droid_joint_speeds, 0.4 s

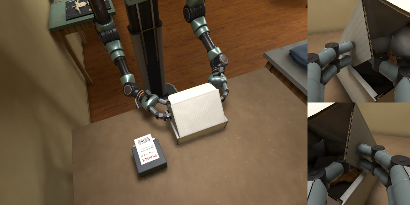R joints -16 -1 82 126 -35 -43, 494 -124 109, 89 46 -2, 46 -89 1, 1, tips 0 -11 146, 12 7 146, -12 7 146. L joints -9 1 76 115 -43 -33, 512 101 107, 78 -62 -3, -62 -78 -2, 18, tips 0 18 146, 12 -17 147, -12 -17 147. Torso joints 817. Base. Camera 856 -278 763, -56 14 -81, 38 92 -10

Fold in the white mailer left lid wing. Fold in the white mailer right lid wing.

[0.00, 0.00, 0.00, 0.00, 0.00, 0.00, 1.00, 0.000, 0.000, 0.000, 0.000, 0.003, 0.000, 0.000, 0.003, 0.000, -0.22, 0.04, 0.26, -0.04, 0.01, 0.09, 0.92, 0.000, -0.013, 0.000, 0.000, 0.012, 0.000, 0.000, 0.010, 0.000, 0.000, 0.000, 0.000, 0.000]
